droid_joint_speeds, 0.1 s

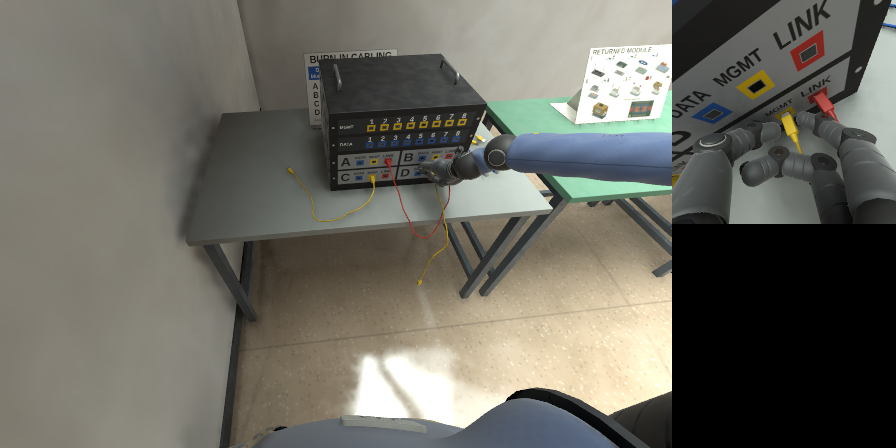R joints 85 63 -112 99 -24 -29 -123, 910 -469 864, 70 0 -72, -41 -82 -40, 0, tips 0 -15 169, 15 25 178, -15 -25 119. Torso joints 750. Base. Head -7 49. Camera 133 -18 1562, 64 -8 -76, -13 -99 0

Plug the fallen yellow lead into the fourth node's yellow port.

[-0.11, 0.01, -0.01, 0.21, 0.21, -0.63, 0.13, 1.00, 0.000, 0.000, 0.000, 0.000, 0.000, 0.000, 0.000, 0.000, 0.000, -0.001, 0.000, 0.000, 0.00, 0.00, 0.00]
